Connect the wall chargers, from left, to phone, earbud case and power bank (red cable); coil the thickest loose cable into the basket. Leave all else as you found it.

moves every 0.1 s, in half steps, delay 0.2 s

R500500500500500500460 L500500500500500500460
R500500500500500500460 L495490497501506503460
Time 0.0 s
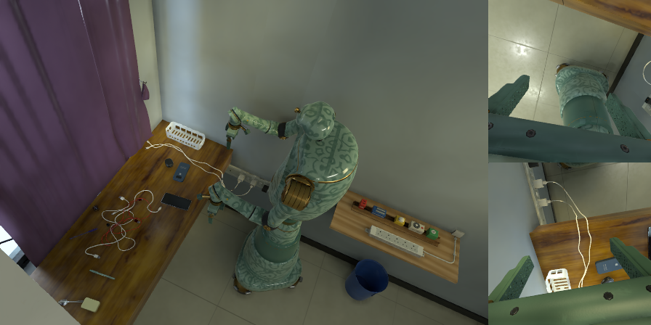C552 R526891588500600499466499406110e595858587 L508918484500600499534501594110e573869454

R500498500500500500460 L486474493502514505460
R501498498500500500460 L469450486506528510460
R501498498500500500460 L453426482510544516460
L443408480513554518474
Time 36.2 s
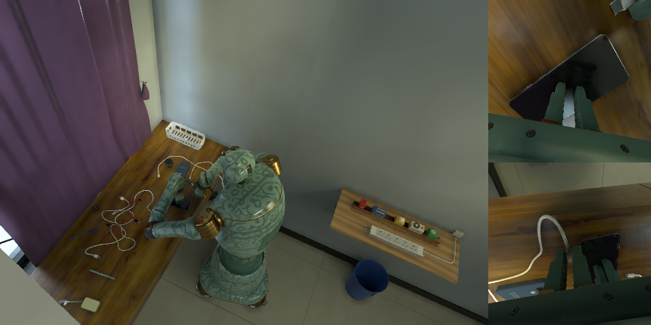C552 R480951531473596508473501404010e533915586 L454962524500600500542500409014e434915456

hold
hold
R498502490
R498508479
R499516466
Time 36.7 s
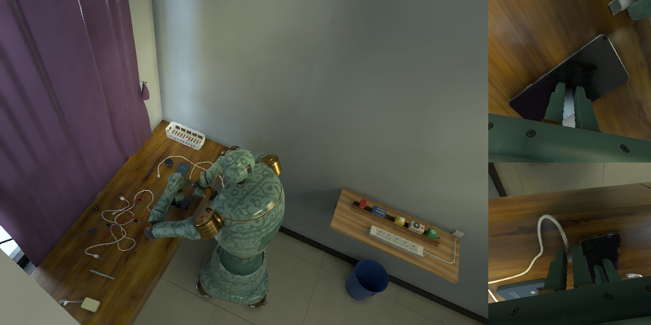C552 R480952529473596508473500404010e533915585 L454962524499600500542500409014e434915456

R500520457
R498520456
R497522458
R496524469
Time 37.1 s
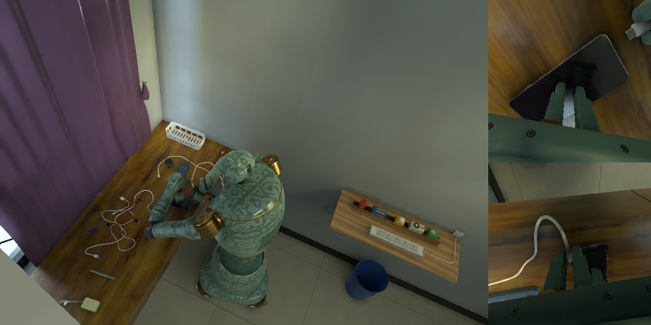C552 R480956522474596508473501404010e529917579 L454962524499600500542500409014e434915456

R495526484e507524479
R494524495
R496516500
R497508501
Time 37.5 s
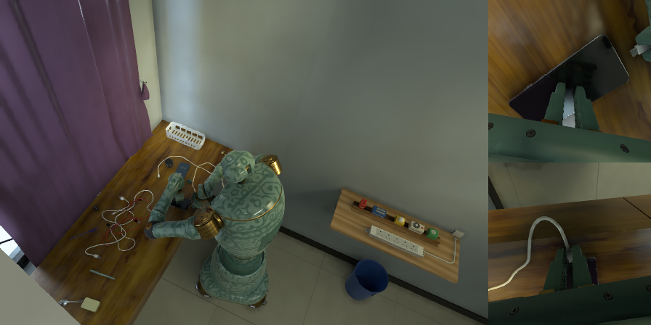C552 R479961517474596508473501404010e529922574 L454962524499600500542500409014e434915456

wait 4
R499500502
hold
R497500501
hold
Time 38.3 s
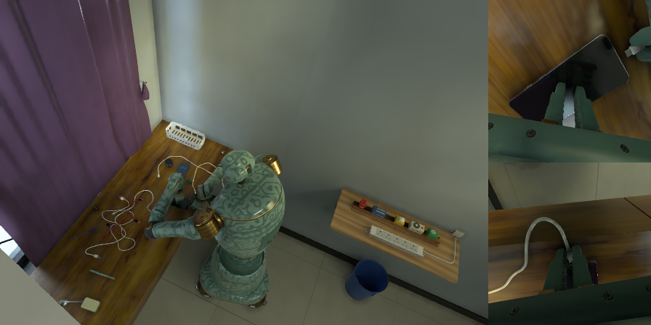C552 R478962517473596508473501404010e530922574 L454962524499600500542500409014e434915456

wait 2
R499502502
R499504502
R500506500
R500508500
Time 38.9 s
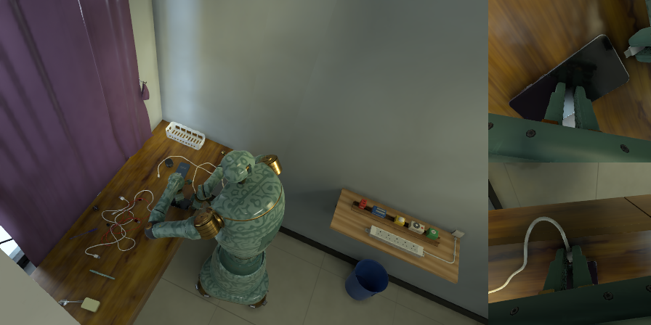C552 R478962517473596508473501404010e530922574 L454962524499600500542500409014e434915456

R500508500
R500500500
L508524497
hold
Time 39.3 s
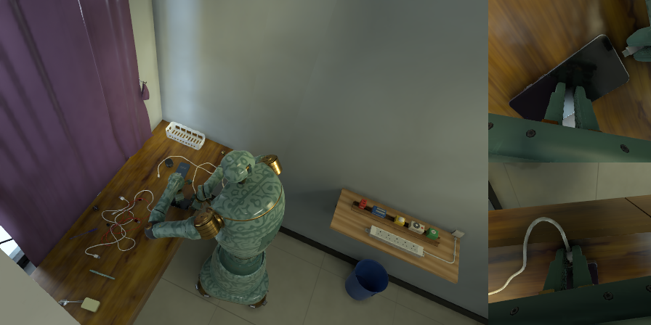C552 R478963517473596508473500404010e530923574 L454962524499600500542501409014e434915456

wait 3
R499500502
R498500504498500499500
R497498505
hold
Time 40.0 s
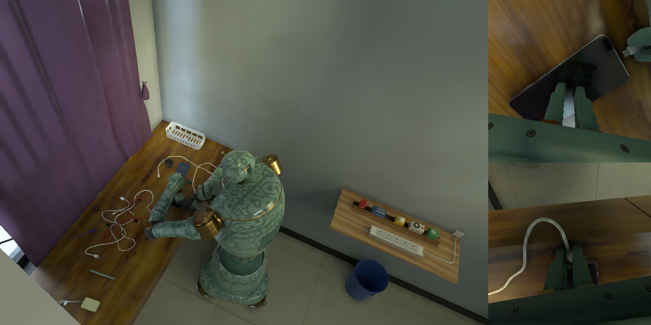C552 R478963518474596507473500404010e530923574 L454962524499600500542500409014e434915456

hold
hold
R495500502
R489500503
R487500504
